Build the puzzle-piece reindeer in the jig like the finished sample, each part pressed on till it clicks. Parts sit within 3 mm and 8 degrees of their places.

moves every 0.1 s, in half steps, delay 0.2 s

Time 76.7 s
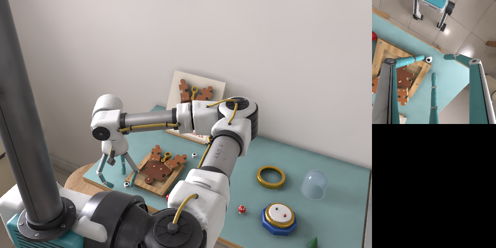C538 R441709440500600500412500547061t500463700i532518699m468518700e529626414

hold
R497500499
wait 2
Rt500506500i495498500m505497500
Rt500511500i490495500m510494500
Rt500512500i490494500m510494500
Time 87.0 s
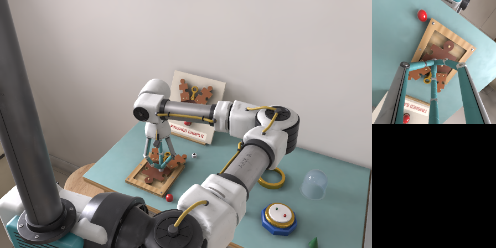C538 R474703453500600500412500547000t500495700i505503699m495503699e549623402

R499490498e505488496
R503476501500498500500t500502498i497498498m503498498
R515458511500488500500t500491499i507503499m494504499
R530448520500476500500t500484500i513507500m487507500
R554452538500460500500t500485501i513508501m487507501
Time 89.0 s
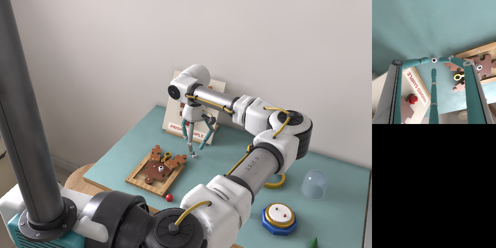C538 R504702473500600500402500478031t500478700i519511700m481511699e555623397

R499536498
R499528498
R497518499
hold
hold
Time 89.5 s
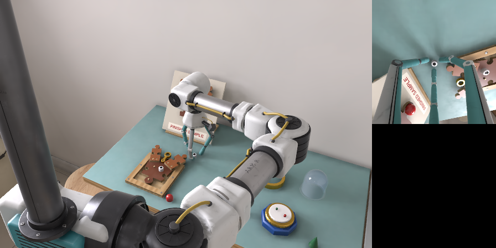C538 R504709473500600500402500478031t500478700i519511700m481511699e555627397

hold
Rt500503500i497498500m502499500
Rt500509500i493495500m507496500
Rt500512500i490494500m510494500
Rt500503499i496498499m503498499
Rt500506498i491495497m508495497
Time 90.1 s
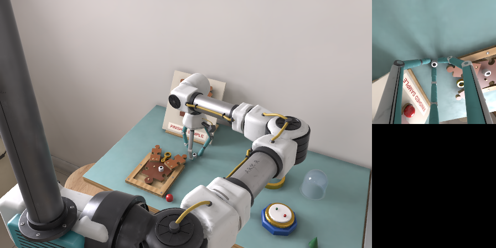C538 R504710473500600500402500478020t500484700i514508700m485509700e555627397

Rt500510496i487492494m513493494
Rm514493495
R497490499i488493495
R497482497m513492495
R492466497500498500500t500507497i489496496m511492496
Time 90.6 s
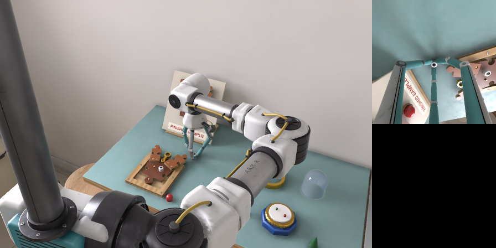C538 R504710473500600500402500478013t500488699i511505699m488508699e555627397

R486452493500496500500t500506498i491497497m508494497
R471440486500492500500e500468500
R452438476500488500500m509494497e495466504
R427444465500480500500e489472509
R407452456500474500500e482480514
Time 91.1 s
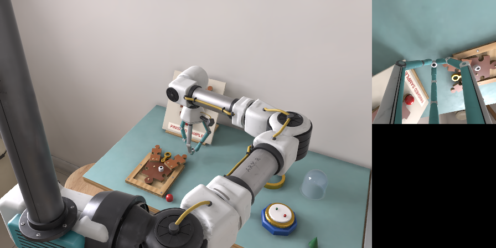C538 R501701472500600500403500475013t500488699i511506699m487507699e555624397

R388470446500470500500e470484523
R379488441500468500500
R384512443498470501500
R403528451498474501500
R432538465498480501500
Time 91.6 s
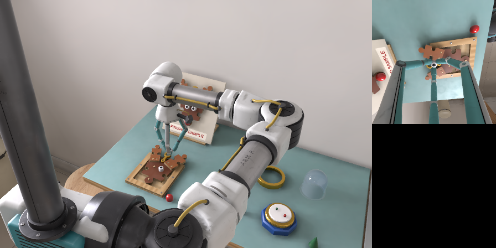C538 R477695460500600500411500454013t500488699i511506699m487507699e548619402

R457538479
R478530489500494500500
R490520496
R497510497
hold
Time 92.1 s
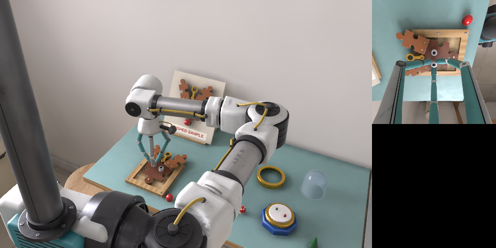C538 R468702456500600500416500446013t500488699i511506699m487507699e544623406

hold
hold
hold
Rt500505498i492497497m510494496
hold
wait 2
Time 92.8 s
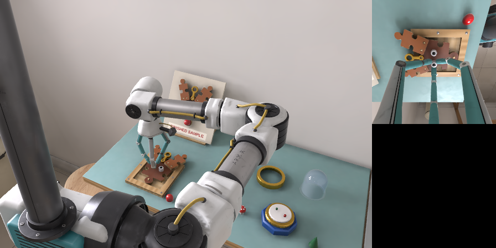C538 R468703456500600500416500446013t500488698i511506699m487507699e544624406

hold
R500500500
R500502500t500506499i491495497m511494496
R500504500
R497506499m512494496
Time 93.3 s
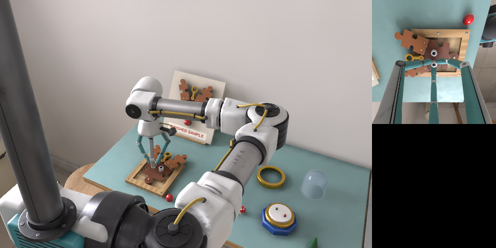C538 R468703456500600500416500446013t500488698i510507699m487506699e544624405

R497508499t499507498
R497510499i490494496
R497510499
Rt499508497m512494495
Rm513494495
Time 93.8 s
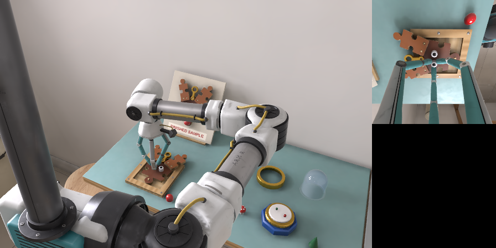C538 R468705456500600500416500446013t500488699i511506699m488507699e544625405

Ri489494496m513493495
hold
Ri488494496
Rt500506498i491496497m510494496
Rt500502499i497499499m503498499
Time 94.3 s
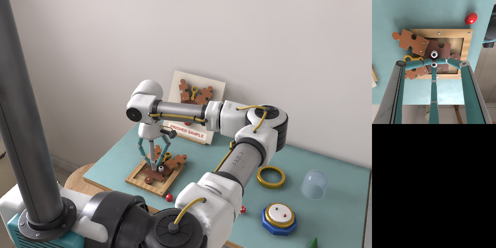C538 R468706456500600500416500446013t500488699i511506699m488507699e544625406

Rt500499500i501500500m500501500
Rt500499500i501500500m499501500
Rt500498500i501501500m499501500
Rt500498500i502501500m498501500
Rt500495500i504503500m496502500
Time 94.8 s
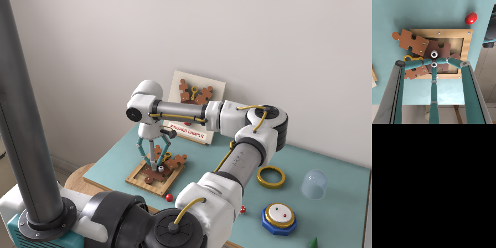C538 R468706456500600500416500446017t500486699i513506699m486508699e544625406

Rt500495500i504503500
hold
Ri502501500
Rt500499500i501501500
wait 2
R497486499t500503500i496498500m504498500
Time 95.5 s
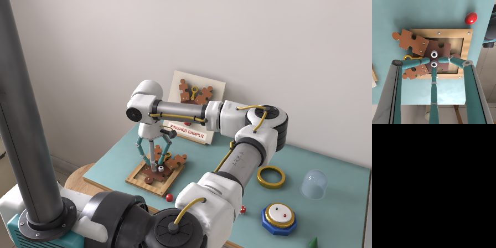C538 R468706456500600500416500446028t500479699i518510699m482510699e544625406

R497474499
R496472500t500503500i496498500
R496478500t500503500i496498500m503498500
Rt500503500i496498500m503498500
Rt500503500i496498500m503498500
Rt500503500i496498500m503498500
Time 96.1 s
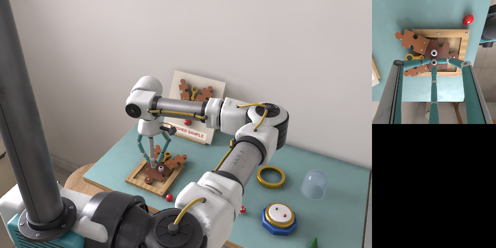C538 R468702456500600500416500446019t500483699i513508699m487508699e544623406

R497500499t500503500i496498500m503498500
R497502499t500503500i496497500m503498500
R497506499t500503500i496497500m504498500
R497514499t500503500i496497500m504498500e502504499
R497522499t500503500i497498500m504498500
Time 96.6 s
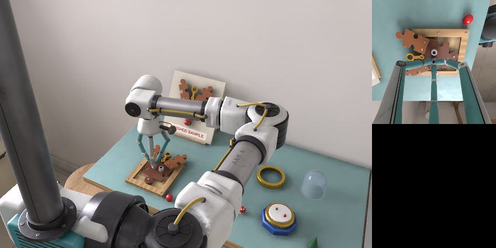C538 R468702456500600500416500446007t500488699i507504699m492505699e544623406

R497526499t500503501m504498500
R500532500t500503501m504498500
R500534500500500500500t500504500i497500501
R500536500t500503499i497500500m503499499
Rt500506497i493498498m507496497
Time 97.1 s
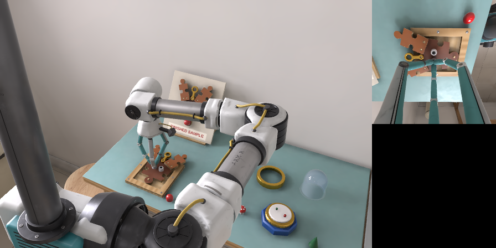C538 R467703456500600501416500446001t500492700i506501698m495503699e544624406

hold
R500522500
R501508497
R501502497
R500498496
